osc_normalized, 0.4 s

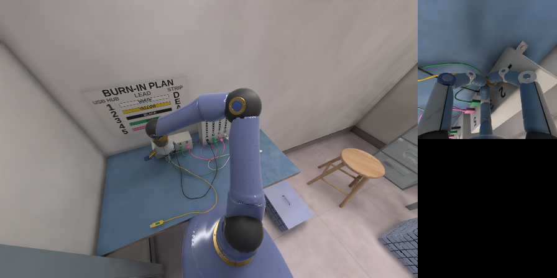R 511 159 826, 28 -2 -96, 96 -1 28, 10, tips 0 -11 131, 14 2 133, -14 3 133. Base. Camera 14 122 1419, 64 -25 -73, -37 -93 0

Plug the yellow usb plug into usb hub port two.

[0.031, 0.001, 0.012, 0.005, -0.191, 0.001, 1.00, 0.000, 0.006, -0.004, -0.009, -0.009, -0.003, 0.008, -0.006, -0.006, 0.000, 0.000, 0.000]
